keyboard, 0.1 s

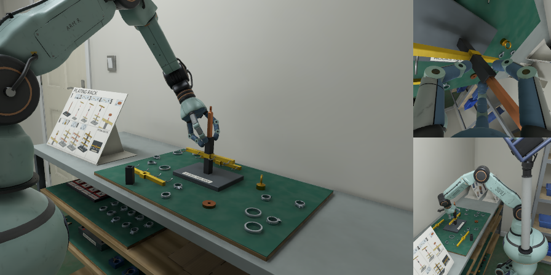R 9 214 887, 46 80 -39, 60 -61 -52, 41, tips 0 -28 146, 25 14 147, -25 15 147. Base. Camera 356, 1 23 97, 100 -4 0

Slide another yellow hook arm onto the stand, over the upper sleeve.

> a7 r11 w9 q1 j1
